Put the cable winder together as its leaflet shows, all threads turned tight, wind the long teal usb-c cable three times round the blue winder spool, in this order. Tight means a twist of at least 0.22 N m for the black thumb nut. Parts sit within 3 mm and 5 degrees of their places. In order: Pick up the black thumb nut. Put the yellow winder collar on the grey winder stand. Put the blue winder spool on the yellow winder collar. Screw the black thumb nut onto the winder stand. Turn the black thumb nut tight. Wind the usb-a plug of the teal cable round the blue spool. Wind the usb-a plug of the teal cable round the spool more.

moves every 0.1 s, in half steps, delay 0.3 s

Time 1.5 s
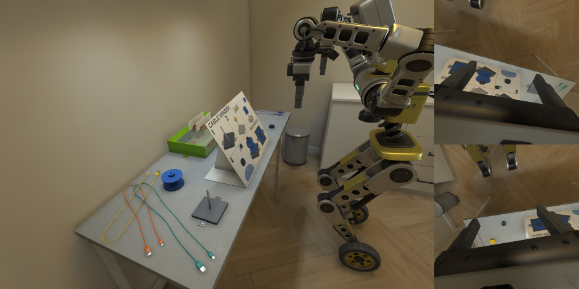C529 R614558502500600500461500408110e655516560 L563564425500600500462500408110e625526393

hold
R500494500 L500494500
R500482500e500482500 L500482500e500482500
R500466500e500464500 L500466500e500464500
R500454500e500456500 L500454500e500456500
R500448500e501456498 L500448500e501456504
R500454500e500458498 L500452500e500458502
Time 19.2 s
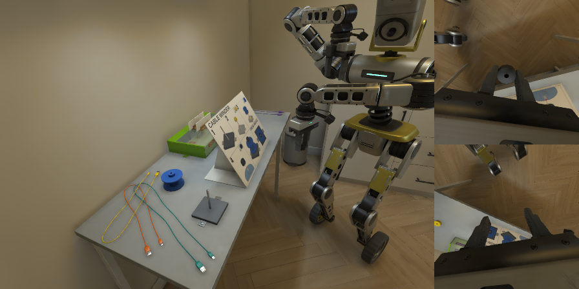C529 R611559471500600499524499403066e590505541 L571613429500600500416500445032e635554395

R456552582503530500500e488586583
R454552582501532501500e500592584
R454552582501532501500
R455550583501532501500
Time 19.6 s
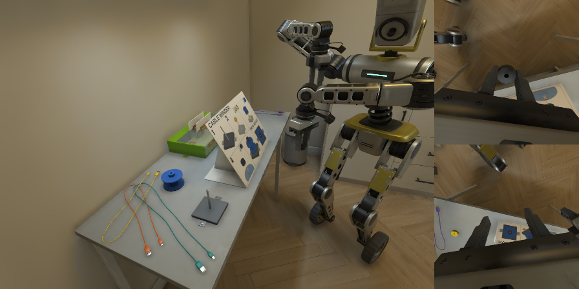C529 R601571489501600499501499400066e587518560 L571613429500600500416500445032e635554395

R455552580501532501500
R454552582501532501500
R455550583501532501500
R454550582500532500500
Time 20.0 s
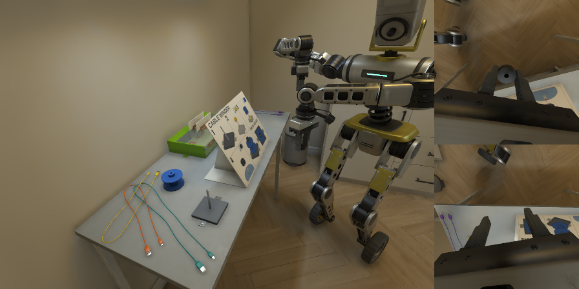C529 R591583507500600499477500403066e589541578 L571613429500600500416500445032e635554395

R452552583501532501500e569572534
R452552583503532500500e571540534
R454550585503530500500e568518529
R454550585501530501500e562502523
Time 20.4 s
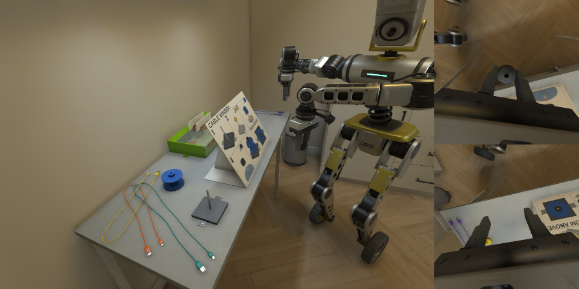C529 R581594525501600499454499411066e601566590 L571613429500600500416500445032e635554395

R452550583501530501500e552488520
R451550585501528501500
R449550584501528501500
R452552583501526501500
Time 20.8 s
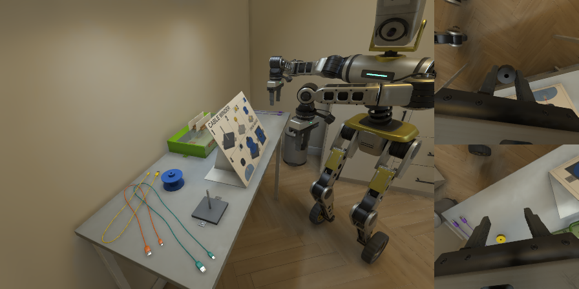C529 R571606543501600499434500425066e616571596 L571613429500600500416500445032e635554395

R452552583501526501500e509502502
R452552583500524503500e499504499
R452554581500522503500e491500498
R455552578501522501500e484496497
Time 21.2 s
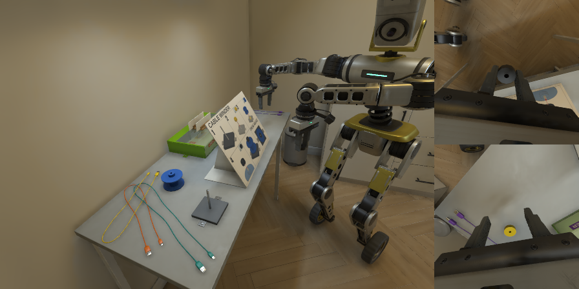C529 R561618561501600500419501441066e622570598 L571613429500600500416500445032e635554395

R465544560501516501500e480496495
R475532537501510501500e487498496
R485516516
hold
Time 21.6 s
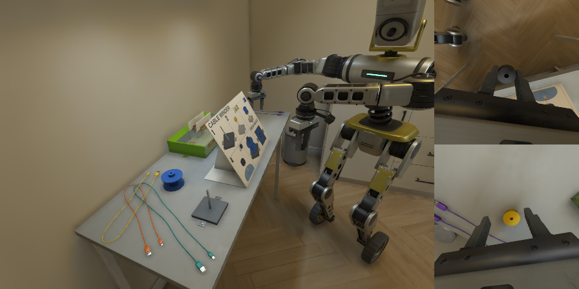C529 R551630579501600500410500457066e621570598 L571613429500600500416500445032e635554395

hold
hold
R497522500
R494544500
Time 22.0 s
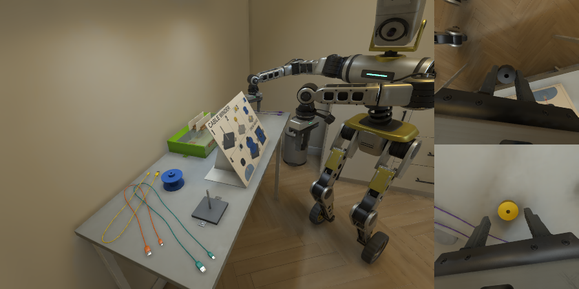C529 R548634584500600500408500461066e618570597 L571613429500600500416500445032e635554395

R497540500
R499522499
R500508500
hold
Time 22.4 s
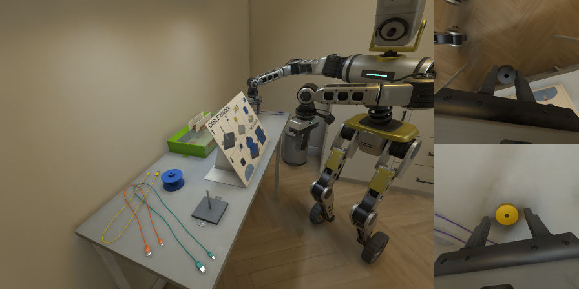C529 R547640584500600501408500461066e617569597 L571613429500600500416500445032e635554395

hold
R500500500
R500500500500500500460
R500500500500500500460
R500500500500500500460
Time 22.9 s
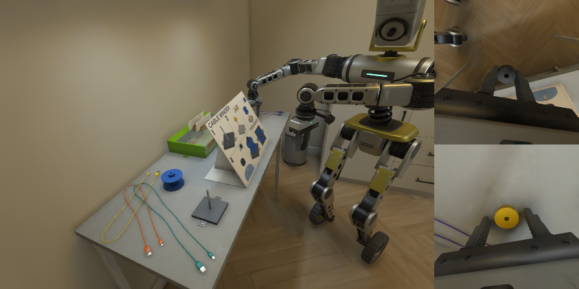C529 R547642584500600500408500461066e616569597 L571613429500600500416500445032e635554395

R500500500500500500490
R500496500500500500490
R500474497500500500490
R502452489
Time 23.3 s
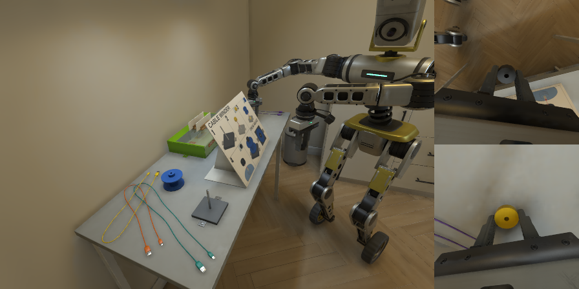C529 R547642584500600500408500461042e616569597 L571613429500600500416500445032e635554395

R509444460e511508502
R516444428
R518450414
R522458410499500499500
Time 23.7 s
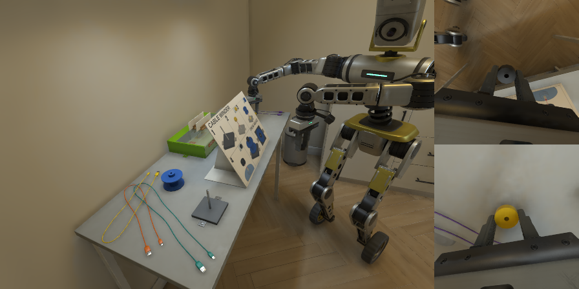C529 R548635582500600500408500461042e617569597 L571613429500600500416500445032e635554395

R520462408
R519462407e473496492
R522462407
R522462407
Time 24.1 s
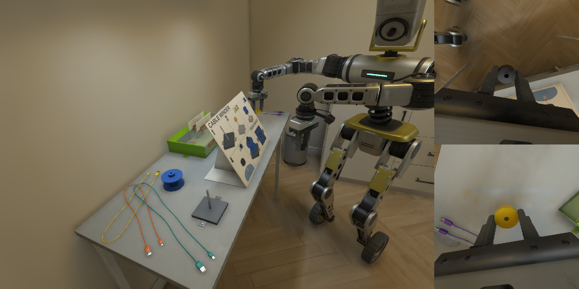C529 R552624563500600500408500461042e617568597 L571613429500600500416500445032e635554395

R522462407
R520462408
R519462407
R519462407
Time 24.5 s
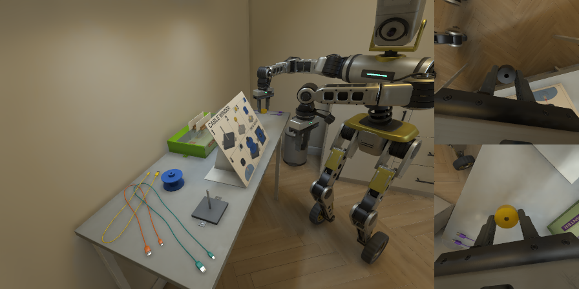C529 R557616542500600500408500461042e609566594 L571613429500600500416500445032e635554395

R520462408
R522462407
R522462407
R520462408e444454434
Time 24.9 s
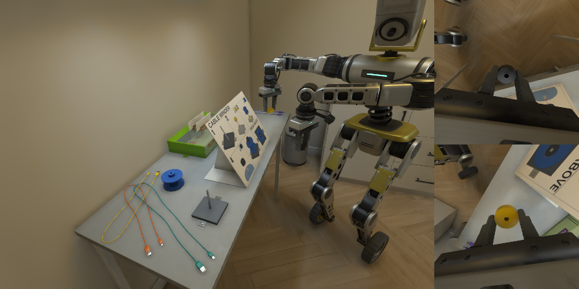C529 R562607522500600500408500461042e596559587 L571613429500600500416500445032e635554395

R519464407e449448428
R519464410e456452426
R517472430e470464441
R510480453
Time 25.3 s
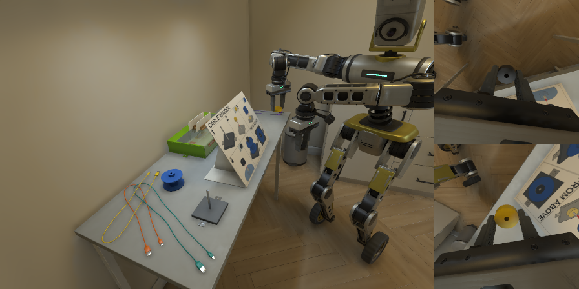C529 R566599501500600500408500461042e582550573 L571613429500600500416500445032e635554395

R504490477
R501496493
hold
hold
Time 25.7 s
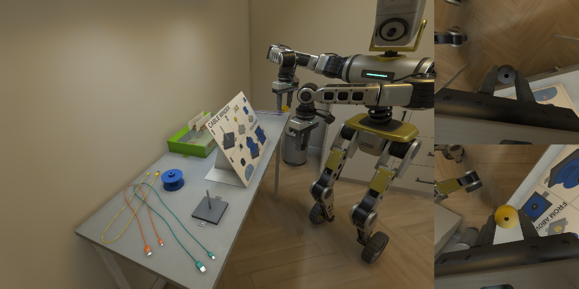C529 R570593487500600500408500461042e575542560 L571613429500600500416500445032e635554395

hold
B505500501
B514500504
B525500507
B535500509
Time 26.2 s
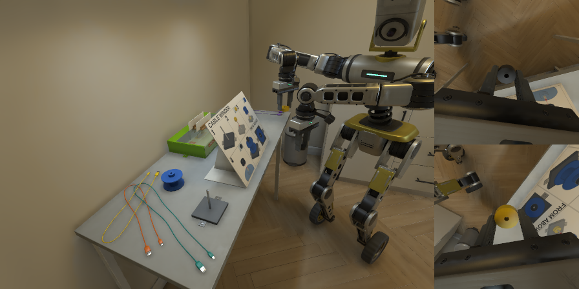C529 R570593487500600500408500461042e575541559 L571613429500600500416500445032e635554395

B543501511
B550501513
B556501515
B561501517
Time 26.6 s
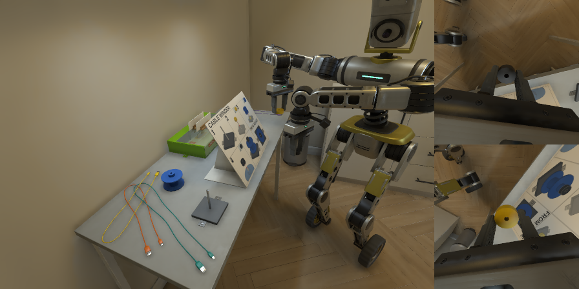C529 R559593478500600500409500459042e565541551 L562613420500600500417500444032e628554389

B564501518
B566501518
B566501518
B565501517
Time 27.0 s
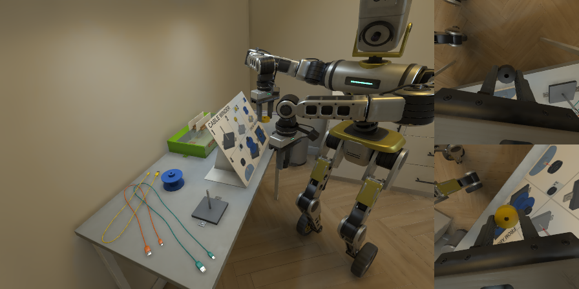C529 R539593457500600500411500454042e542541532 L544613399500600500420500440032e613554373

B562501516
B558501515
B552500514
B544500513
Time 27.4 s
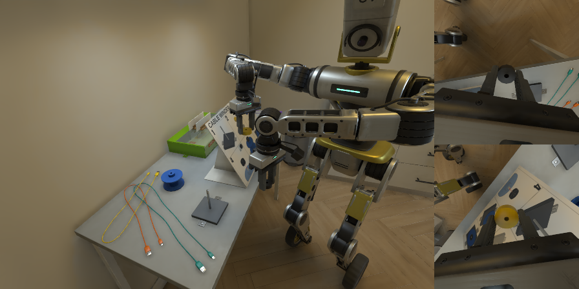C529 R516593433500600500414500449042e515541508 L525613376500600500424500435032e595554353

R501500502 B536501510
B527501507
B518500505
B508500503
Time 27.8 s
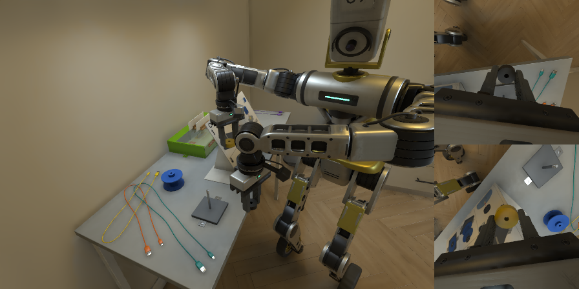C529 R500593414500600500416500446042e495541488 L511613357500600500427500432032e581554336

hold
hold
hold
hold
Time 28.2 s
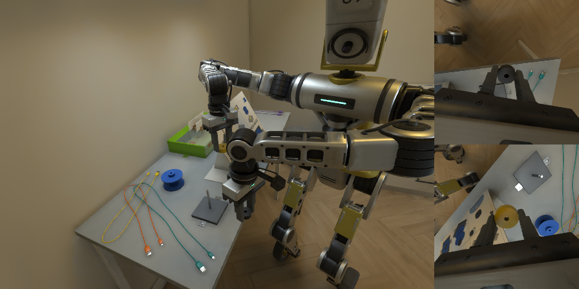C529 R495593408500600500417500445042e488541480 L507613351500600500427500431032e576554330

hold
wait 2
Re506480501
Re511462501
Re514458499
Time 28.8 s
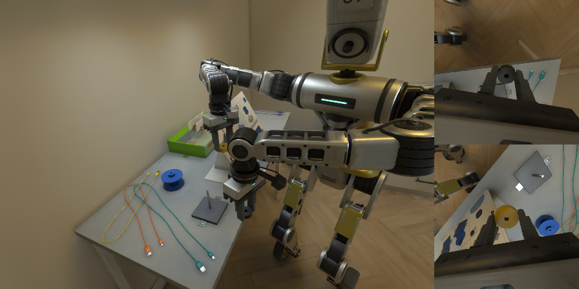C529 R496593408500600500417500445042e488541480 L508613352500600500427500431032e577554330

Re514460499
Re516460498
Re518458496
Re521456494
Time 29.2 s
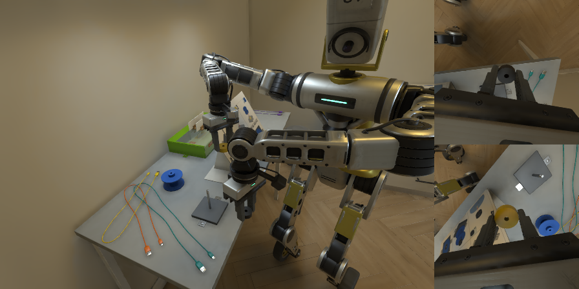C529 R496593408500600500417500445042e490535480 L508613351500600500427500431032e577554330

Re521458491
hold
hold
hold
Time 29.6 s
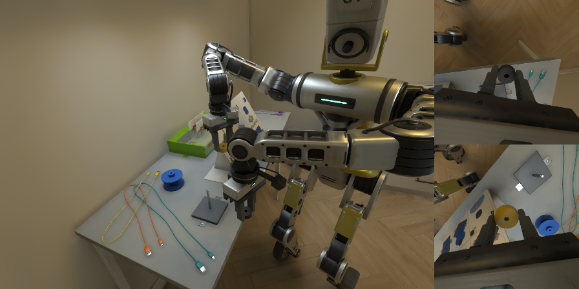C529 R496593408500600500417500445042e494526479 L508613351500600500427500431032e577554330

R487514487500504500500
R474530472500510500500e479520470
R461544459500518500500e469540461
R453552453500522500500e466554456
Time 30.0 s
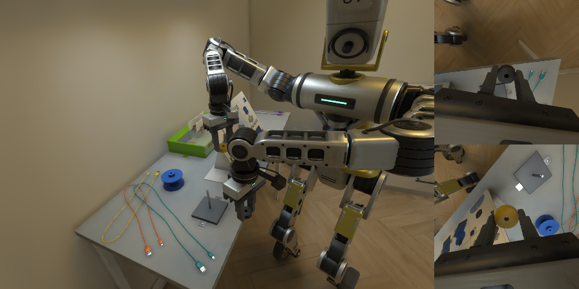C529 R496593408500600500417500445042e495523479 L508613351500600500427500431032e577554330

R451556450498524501500e468558452
R452554451498522501500
R461542462498516501500
R475528474498512501500
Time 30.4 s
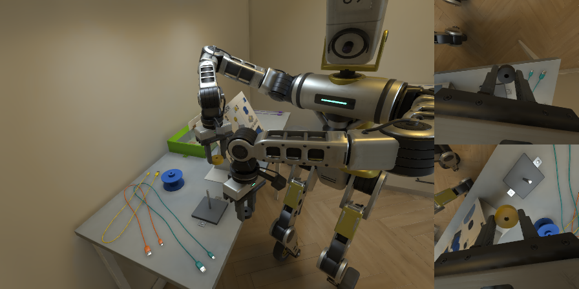C529 R488602400501600501411501455042e489530470 L508613351500600500427500431032e577554330

R487514487
hold
hold
hold
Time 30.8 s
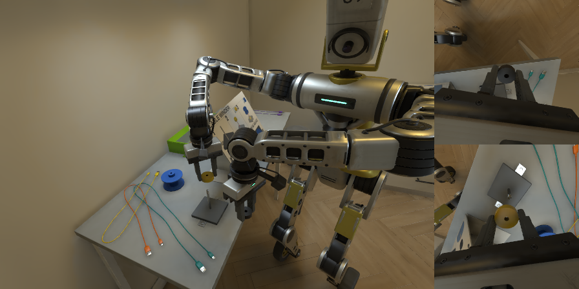C529 R480612392500600500405500468042e486537461 L508613351500600500427500431032e577554330

R500500500
R500502497
R500514477
R501524459
R501524469
